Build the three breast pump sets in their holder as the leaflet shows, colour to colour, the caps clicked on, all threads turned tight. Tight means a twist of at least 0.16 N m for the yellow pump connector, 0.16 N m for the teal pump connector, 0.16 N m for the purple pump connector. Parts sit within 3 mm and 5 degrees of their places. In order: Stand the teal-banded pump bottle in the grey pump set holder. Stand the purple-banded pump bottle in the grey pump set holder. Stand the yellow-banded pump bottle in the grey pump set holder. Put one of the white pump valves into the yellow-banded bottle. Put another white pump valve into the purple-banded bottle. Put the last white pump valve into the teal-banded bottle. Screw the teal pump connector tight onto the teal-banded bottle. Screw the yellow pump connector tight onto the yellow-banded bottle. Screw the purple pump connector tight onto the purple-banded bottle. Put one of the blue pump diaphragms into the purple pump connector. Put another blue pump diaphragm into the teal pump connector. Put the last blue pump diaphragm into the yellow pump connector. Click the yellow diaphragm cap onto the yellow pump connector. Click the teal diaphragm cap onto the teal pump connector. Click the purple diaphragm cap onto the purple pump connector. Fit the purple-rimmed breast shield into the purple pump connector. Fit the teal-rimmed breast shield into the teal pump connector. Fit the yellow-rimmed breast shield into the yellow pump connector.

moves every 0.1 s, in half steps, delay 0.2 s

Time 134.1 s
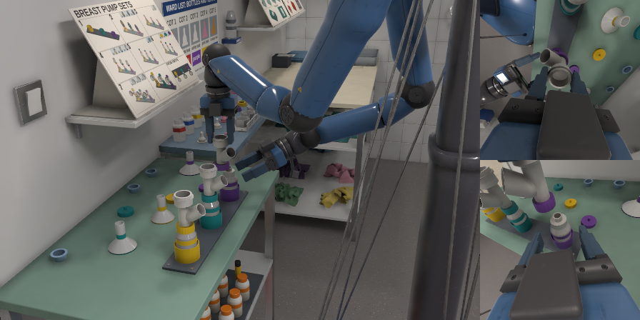C523 R494644575411539477475500597072e615583569 L483617567501600500402501522046e531576507

R468520493500502500460
R476514493500500500460
R487508495
hold
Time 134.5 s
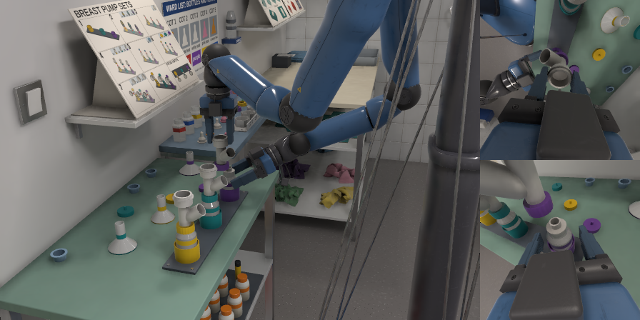C523 R486649573411539477476500597072e607585573 L483617567501600499402501522046e531576507

R502500500500500500460
R500500502500500500460
R500500500500500500490
R500500500500500500490
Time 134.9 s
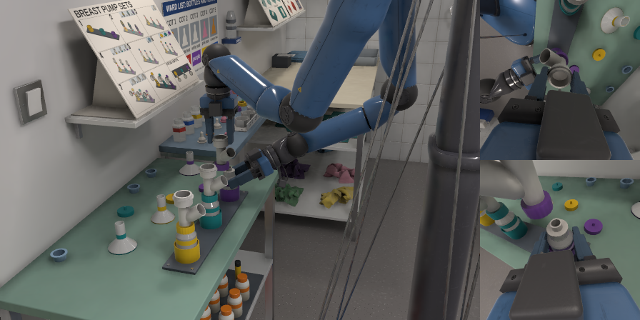C523 R485649573411539477475500597047e605586574 L483617567501600500402501522046e531576507

R500500500500500500490
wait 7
L509502512
L516504525
L518506529
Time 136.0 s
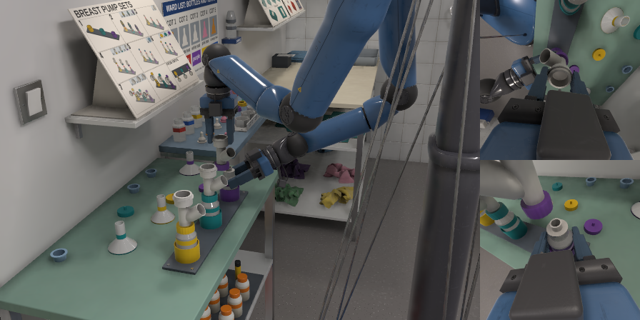C523 R485649573411539477475500597047e605586574 L483617567501600500402501522046e531576507

L516510525
L512516518
L506516509
L503510503502500500500
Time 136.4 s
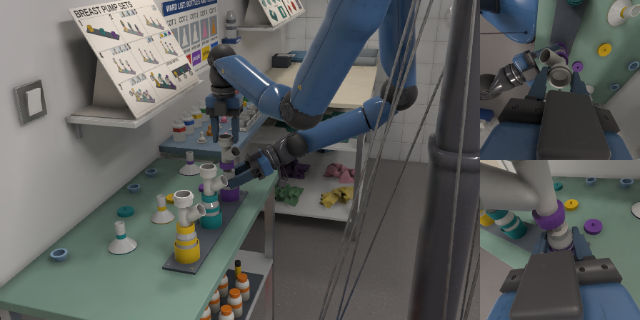C523 R485649573411539477475500597047e605586574 L486618572501600499402501522046e532575510

hold
hold
hold
L500500500500498500500
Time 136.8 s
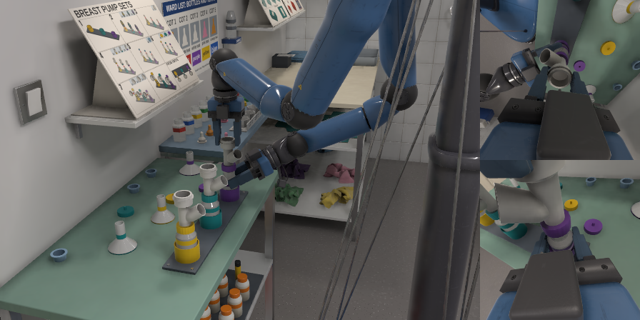C523 R485649573411539477476500597047e605586574 L487621574501600500402501522046e532575510

L500502500500494500500
L500504498500488500500
L500504498500480500500
L500504500500472500500
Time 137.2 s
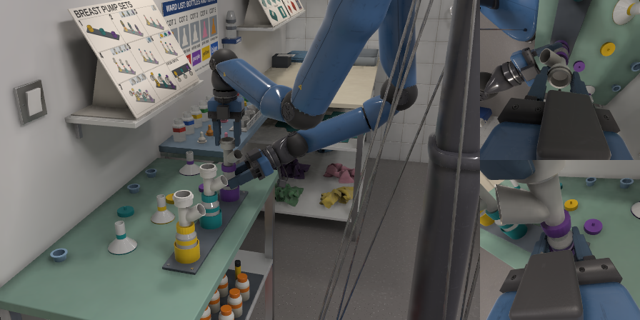C523 R485649573411539477475500597047e605586574 L487621574501600500402501518046e532575510

L500504502500468500500
L500504500500466500500
L500504500500464500500
L502504500500466500500
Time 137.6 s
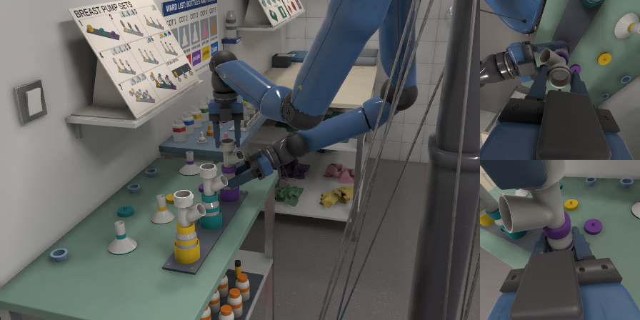C523 R485649573411539477476500597047e605586574 L487622574501600500400501497046e532576509

L502502500498470500500
L500502500498476500500
L500504500500486500500
L500506500502492500500
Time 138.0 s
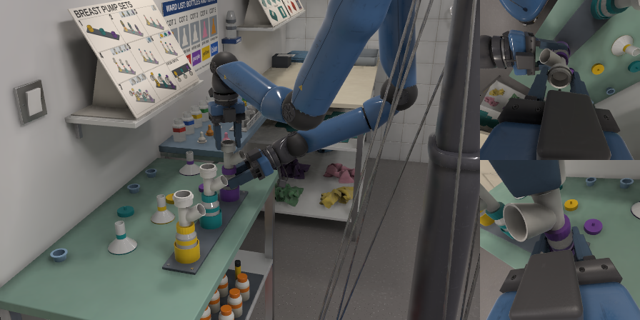C523 R485649573411539477475500597047e605586574 L487623574501600500404501472046e533576509

L500506500
L500506500
hold
hold
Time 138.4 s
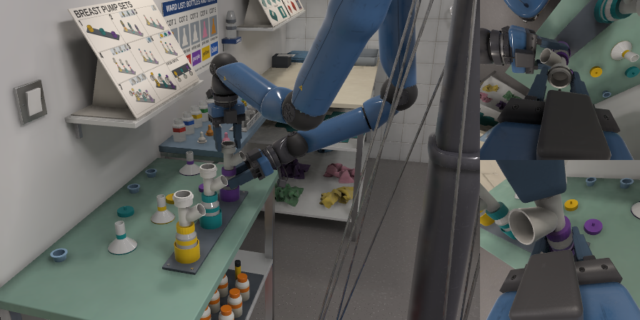C523 R485649573411539477475500597047e605586574 L487624574501600501406501467046e533576509

L500506500500530500500
L500506500500564500500
L500504500500586500500
L500504500500598502500
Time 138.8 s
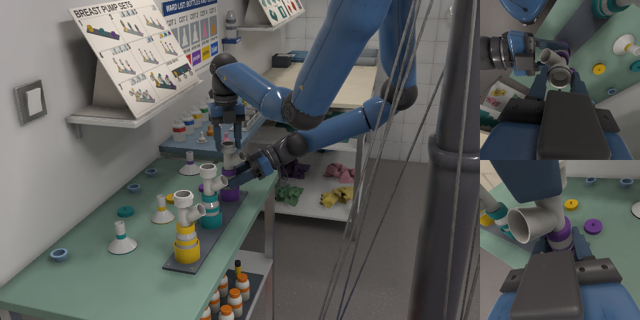C523 R485649573411539477476500597047e605586574 L487624574501600500402501482046e533576509

L498502500500602502500
L498502500500604502500
L498502502500604502500
L498502502500602502500
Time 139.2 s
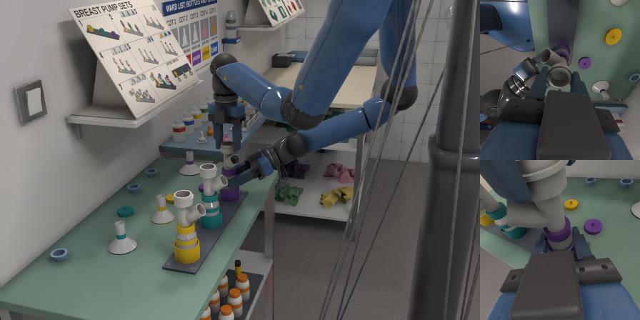C523 R485649573411539478476500597047e605586574 L488624574501600499415501553046e533576510

L498502502502604502500
L498502502502604500500
L498502502502604500500
L499502504502604500500
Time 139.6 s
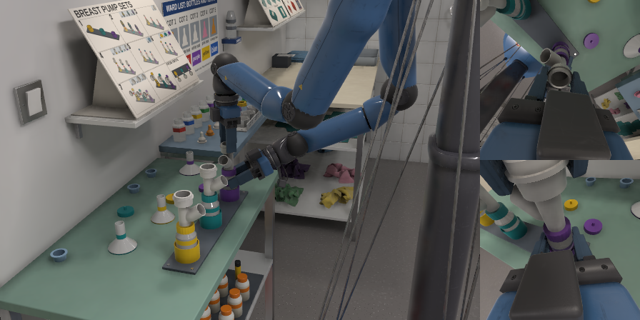C523 R485649573411539478476500597047e605586574 L488624574500600498477502597046e533575510

L499502504502604500500
L501502504504602499500
L501502504504604499500
L501502504503604497500
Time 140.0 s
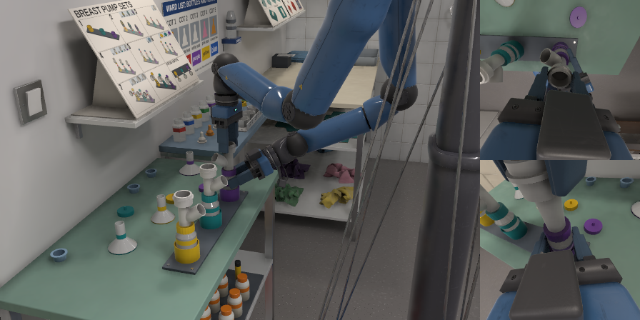C523 R485649573411539477476501597047e605586574 L487624573499600498553502585046e533575510

L501502504502604498500
L501502504502604498500
L503502503502604498500
L502502502502604498500
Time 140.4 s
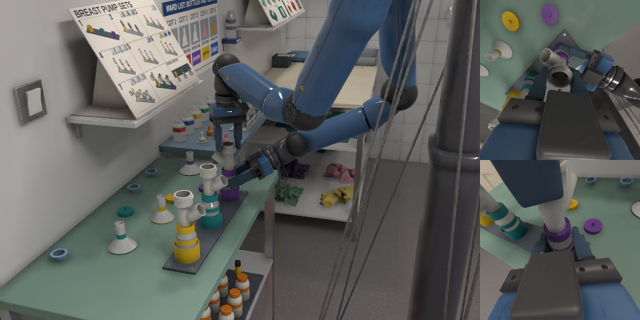C523 R485649573411539477476501597047e605586574 L487624574498600499597502522046e533576509

R500500500 L502502502502604498500
L502502502500602498500
L502502502500602498500
L502502500500604498500
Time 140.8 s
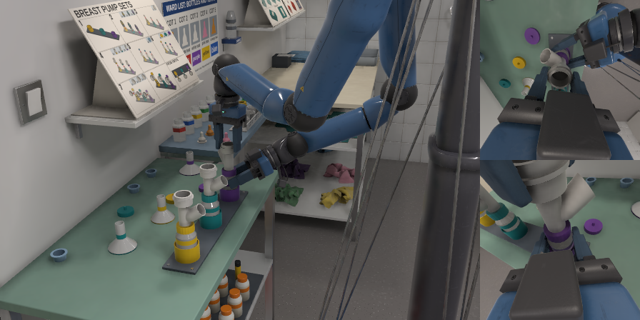C523 R485649573411539477476501597047e605586574 L487624574499600501585502447046e534576509

L502502500500604500500
L502502500500604500500
L502502500500600500500
L500502500500596500500
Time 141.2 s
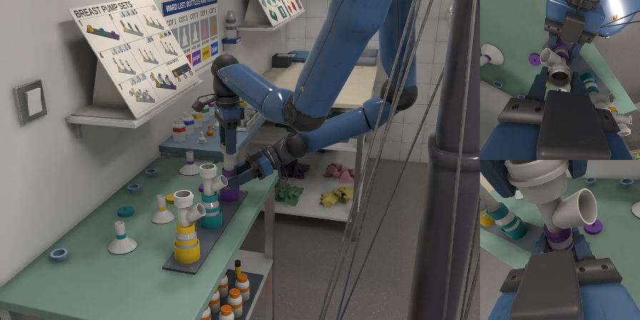C523 R485649573411538477476501597047e605586574 L487625574500600501522501402046e533576508

L500502500500578500500
L500502500500556500500
L500502500500530500500
hold
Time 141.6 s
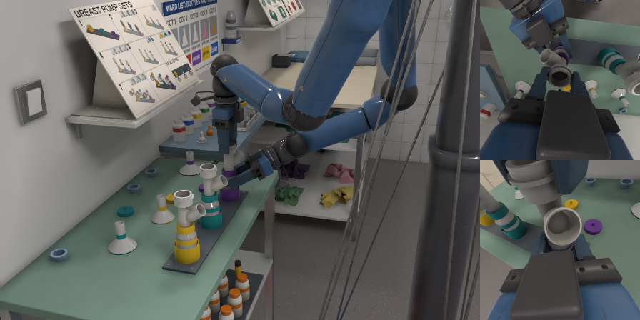C523 R485649573411539477476500597047e605586574 L487625574501600501458501409046e533576509

hold
L502502500500500500511
hold
hold
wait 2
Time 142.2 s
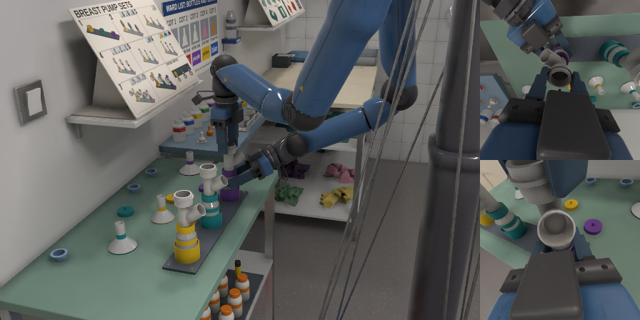C523 R485649573411539477475500597047e605586574 L487625574501600501450501413046e533576509

hold
L498498500500494500500
L498498500500470500500
L500498500500442500500
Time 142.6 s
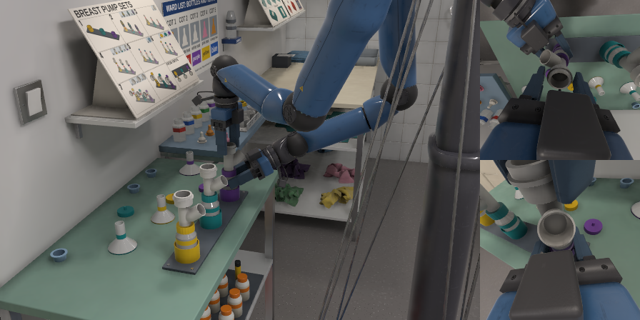C523 R485649573411539477475501597047e605586574 L488625574501600501450501413057e533576509

L502500500500418500500
L502500500500402500500
L500500500500398500500
L500500500500398500500
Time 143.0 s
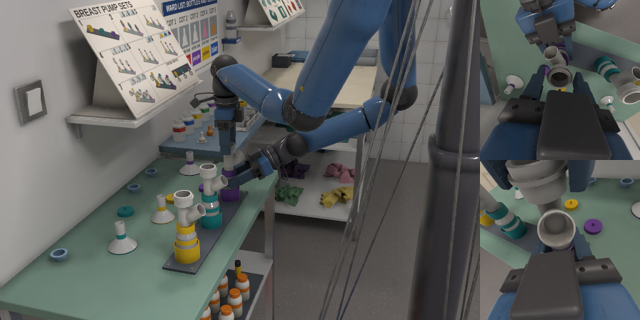C523 R485649573411539477475501597047e605586574 L488625574501600501489501401057e533576508

L500500500498398500500
L500500502500396500500
L500500502500396500500
L500500500500398500500
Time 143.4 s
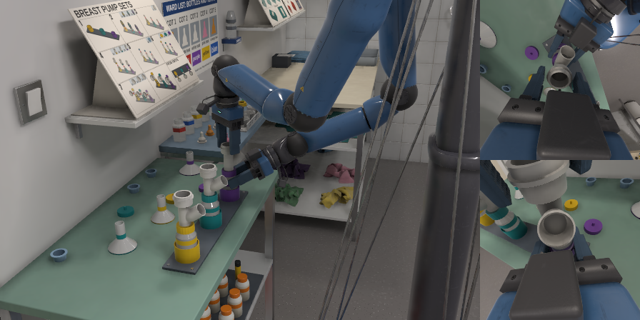C523 R485649573411539477475500597047e605586574 L488625574499600501563501422057e533576509

L500498500500398500500
L500498500500398500500
L500500500500396500500
L500500500500396500500
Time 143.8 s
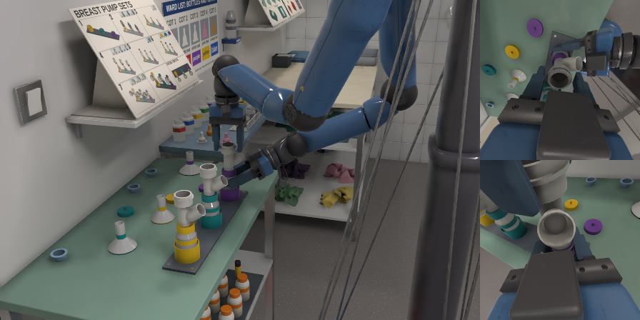C523 R485649573411539477475500597047e605586574 L488625574499600500599501490057e534576509

L500498500500398500500
L500498500500402500460
L498500500500420500460
L498500500500444500460
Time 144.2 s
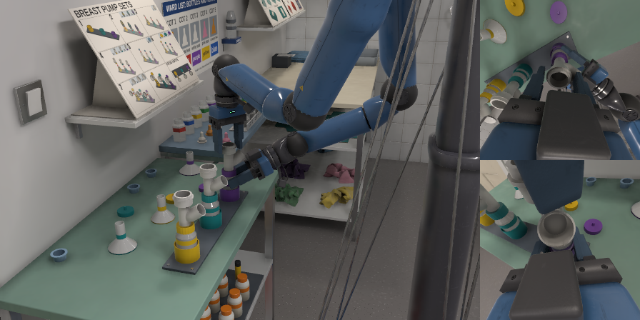C523 R485649573411539477475500597047e605586574 L488625574499600499577501564057e533576509

L500500500500470500500
L502500500502490500460
L502500500502500500490
L502500502500502500490
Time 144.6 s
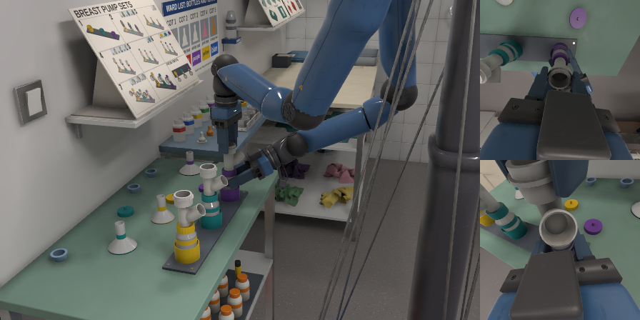C523 R485649573411539477475501597047e605586574 L487625574500600499541501591046e533576510

L500500502500500500490
hold
hold
hold
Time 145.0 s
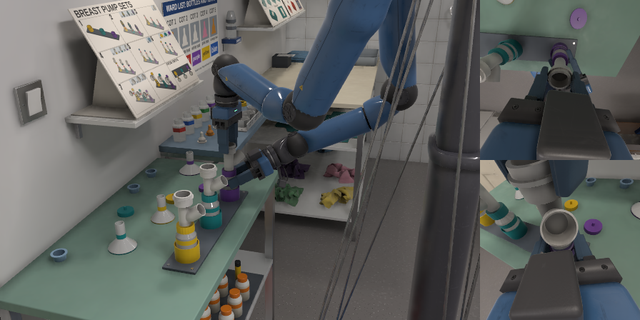C523 R485649573411539477475501597047e605586574 L487625574499600499541501591046e533576509

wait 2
L502500500500524500500
L502500500500550500500
L500500500500568500500
L500500500500580498500
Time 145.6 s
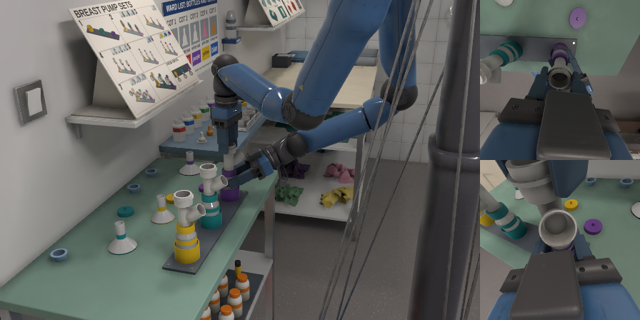C523 R485649573411539477475500597047e605586574 L487625574499600499548501588046e533576509

L500500500500582500500
L500500500500580500500
L500500500500566500500
L500500500500548500500
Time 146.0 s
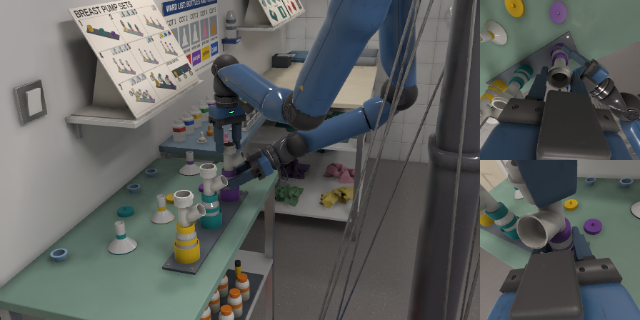C523 R485649573411539478476500597047e605586574 L487625574499600499588501548046e533576509

L500500502500530500500
L500500502
L500500500500506500500
L500500500
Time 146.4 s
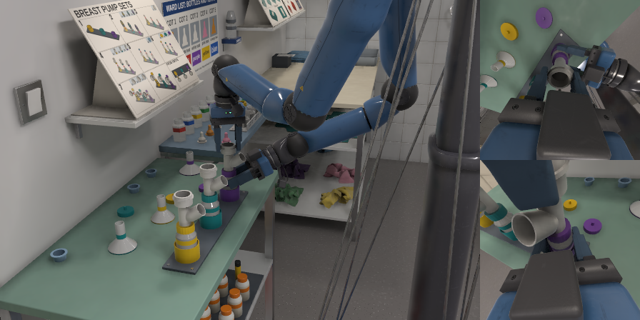C523 R485649573410539479477501597047e606586574 L487625574499600500599501515047e533576509

R500500500502496500525
hold
hold
hold
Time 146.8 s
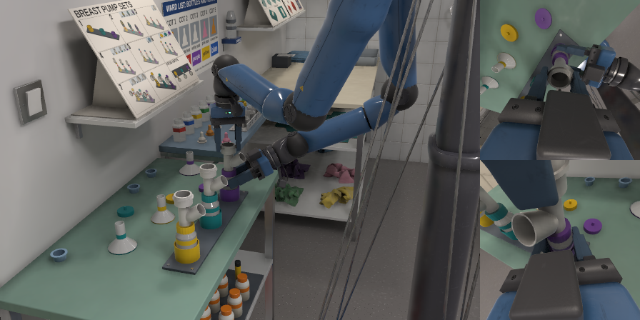C523 R485649573411539478477501597047e606586574 L487625574499600500599501514047e533576509

hold
hold
hold
L500500500500496500500
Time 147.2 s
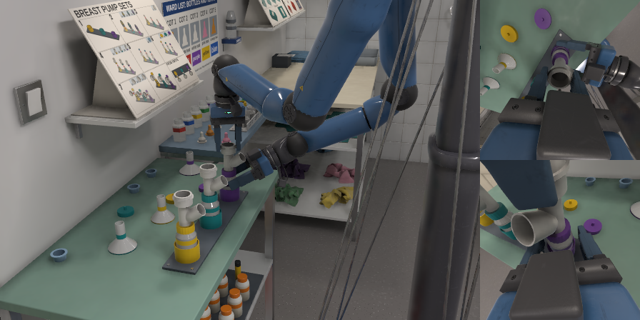C523 R485649573411539478476500597072e605586574 L487625574499600500599501513047e533576509

L500500500500492500500
L500500500500492500500
hold
hold
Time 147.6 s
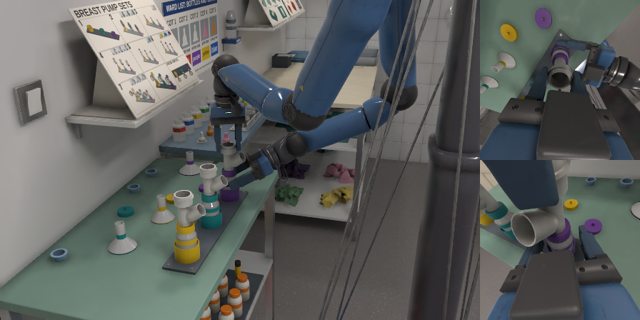C523 R485649573411539477475500597072e605586574 L487625574499600500599501516047e533576509

L500500500500500500515
hold
hold
hold
hold
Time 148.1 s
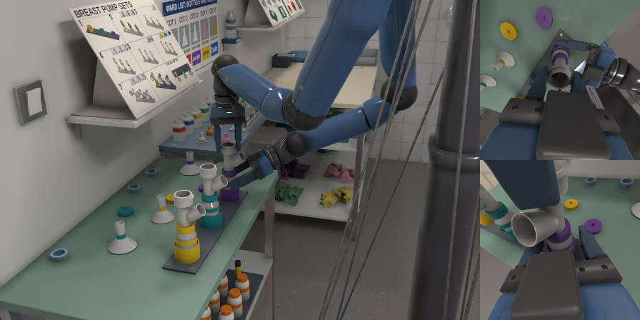C523 R485649573411539477475500597072e605586574 L487625574499600500599501517048e533576509

hold
hold
hold
R521486504 L500476498
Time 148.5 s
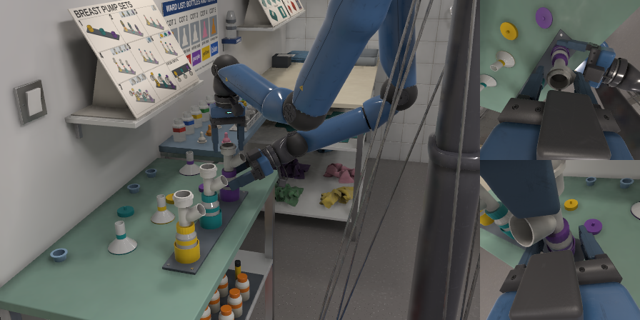C523 R485649573411539477475500597072e605586574 L487625574499600500599501517062e533576509

R543472509 L500452492
R566462513500502500500 L498448464504496501500
R584456509500504500486 L495460429504492501500
R594458490499508496500 L494478405504490501500
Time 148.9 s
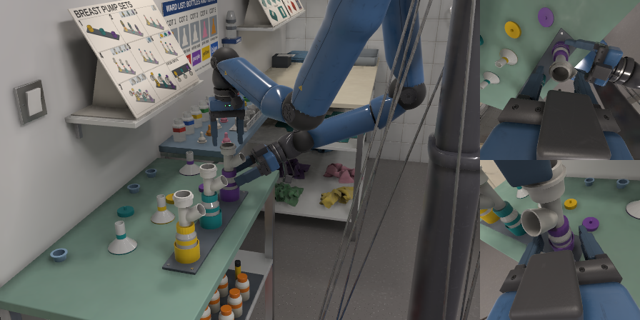C523 R491645575411540477475500597072e610584572 L487618572499600500598501517062e533576509

R587460477500512492500 L494492397507490503500
R554456482501512494500 L495500411504492501500
R515452495499510496500 L496502431502494500500
R497450503499510494500 L496504442500496500500
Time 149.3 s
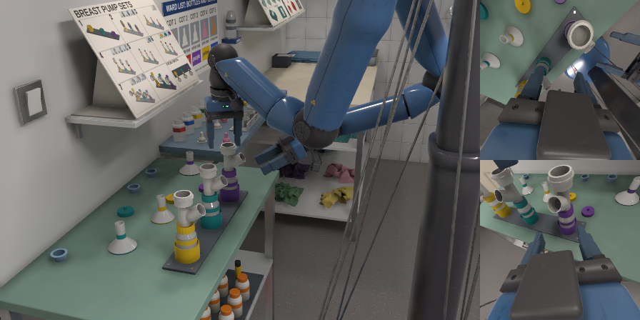C523 R511636572412544483482501598059e631577567 L485614552497600505597501525062e538582496

R478446511499510494500 L496504433500496500500
R449436519499508496500 L496502413502494502500
R427434524501508496500 L498502396504492501500
R418438526501508496500 L499504392504492501500
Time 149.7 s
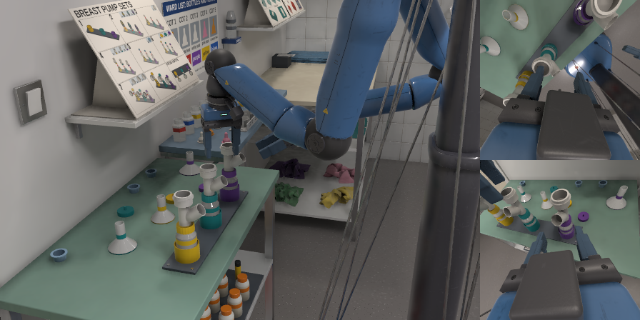C523 R508624574412547489489502599058e637574572 L484614537497600506596501528062e543585487

R413448531501508496500 L498504392502492502500
R410460538499508494500 L498506396502490502500
R408472546499510494500 L499506398504490501500
R406482551501510494500 L498506396502492502500
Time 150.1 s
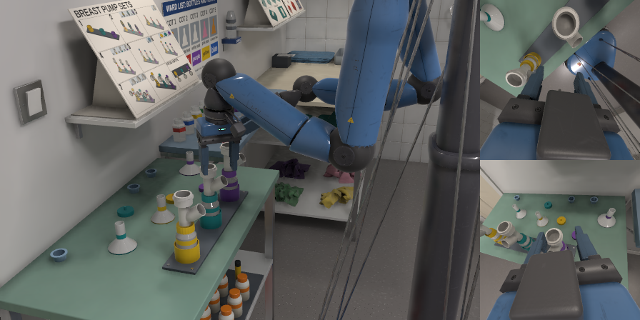C523 R489611580413550495495502600058e622581572 L484615513496599510594501534062e552587477

R409490552501510494500 L498506396503492503500
R409496554501508496500 L500506394505492503500
R413502553501508496500 L500508396504492501500
R421508550499510494500 L500512404502490502500
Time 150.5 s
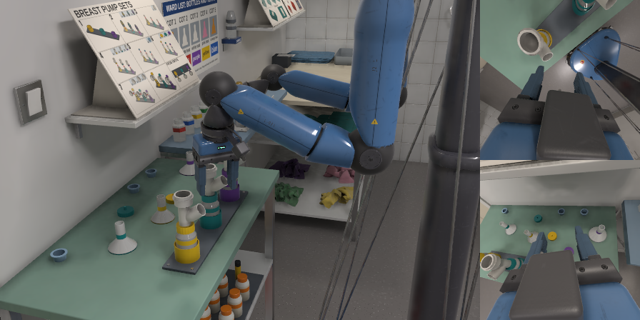C523 R469608592416553501502502600058e599586575 L483616490493599514591501541062e560587473

R438516538499508496500 L499520429
R466524522502504498500 L500528461500498500500
R490522508 L501524484
R500510502
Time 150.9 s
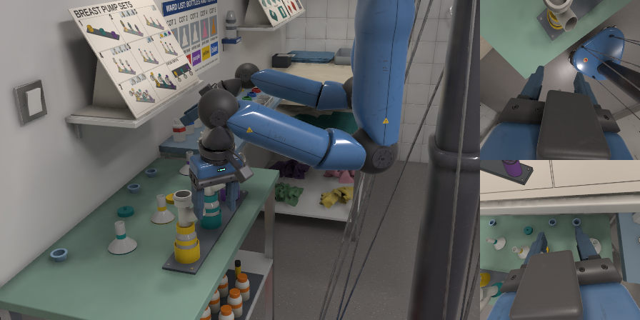C523 R453611602417556505508503600058e580586579 L483620472492598516589500545062e563587474

hold
hold
hold
R500504500 L498504500
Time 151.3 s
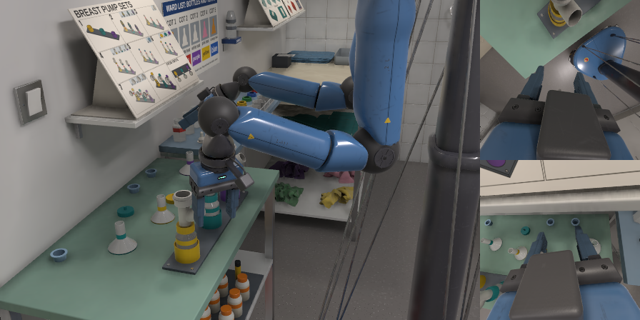C523 R452613602418556506508502600058e578586580 L483622470492598516589500545062e563587474

R500512500e500512500 L498512500e500512500
R500524500e500526500 L500524500e500526500
R500534500e500536500 L502534500e500536500
R500542500e500540500 L500544500e502540500
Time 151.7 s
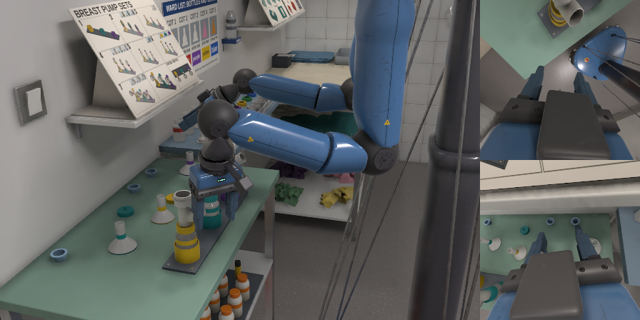C523 R452615602418556506508502600058e578587580 L483624471492598516589500545062e563588474

R500550500e500542500 L500550500e502540500
R500546500e500540500 L500544500e502540500
R500540500e500540500 L500538500e500540500
R502538500e500540500 L500538500e500540500
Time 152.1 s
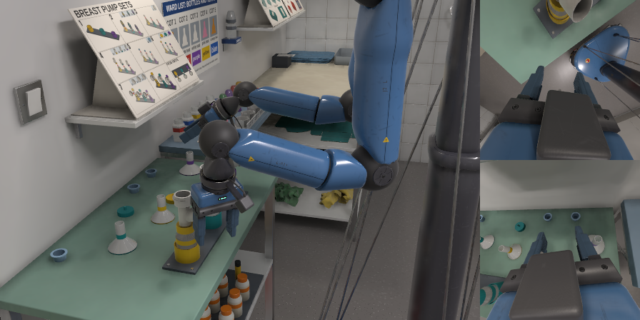C523 R452625602418556506508502600058e578596580 L483635471492598516589500545062e564596475

R502538500e500540500 L500538500e500540500
R500538500e500540500 L500540500e500540500
R500540500e498540500 L500540500e500540500
R500540500e500540500 L500538500e500540500
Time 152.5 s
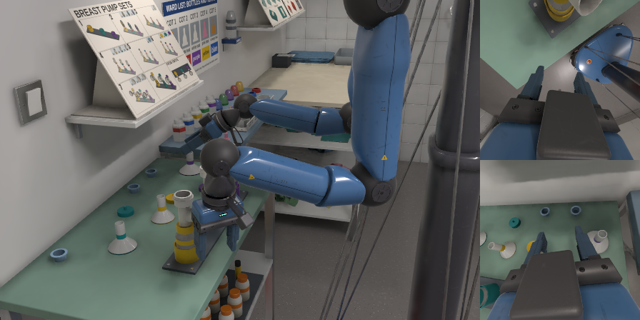C523 R452634602418556506508502600058e578605580 L483643471492598516589500545062e564605475

R500540500e500540500 L500540500e500540500
R500538500e500540500 L500538500e500540500
R500538500e500540500 L502538500e500540500
R500538500e500540500 L500538500e500540500
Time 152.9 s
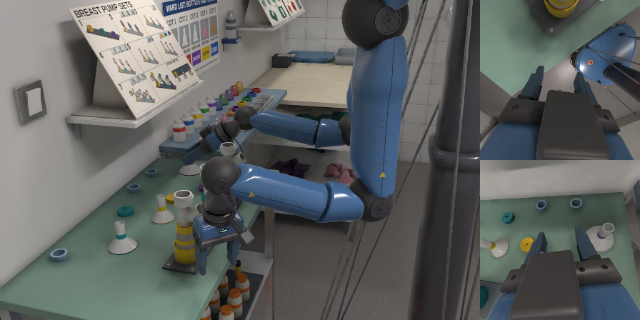C523 R452643602418556506508502600058e578614580 L483653471492598516589500545062e564614475

R500536500e500540500 L500536500e498540500
R500528500e500540500 L500528500e496540499
R500516500e500528500 L500516500e496528499
hold
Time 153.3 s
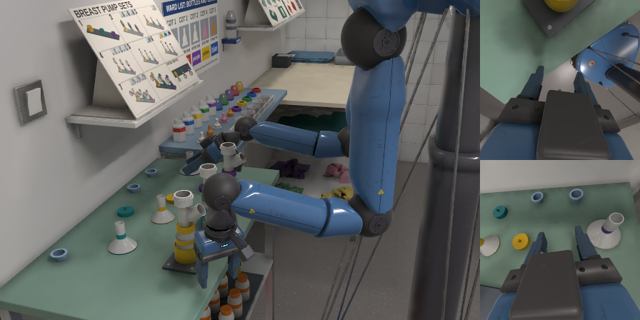C523 R452652602418556506508502600058e578623580 L483661471492598516589500545062e564623475

hold
hold
hold
hold
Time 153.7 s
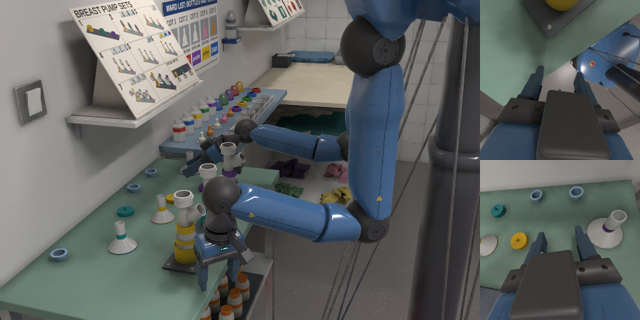C523 R452653602418556506508502600058e578626580 L483662471492598516589500545062e563627474

R484496510499508494500
R463492520500514490500
R443486529500514492500
R428482538500514492500
R421482543500516490500
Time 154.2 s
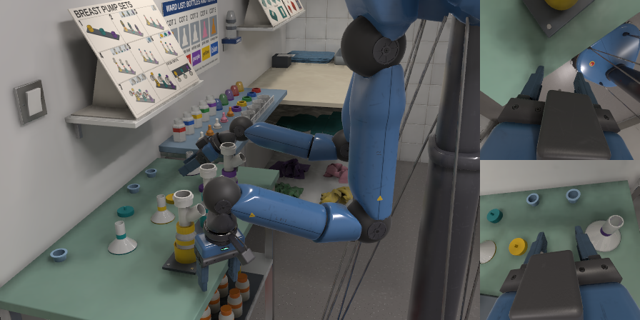C523 R448652604420559510514502599058e573625581 L483662471492598516589500545062e563627474

R421484543500516490500
R428492538500514492500
R437502532501510494500
R458512521
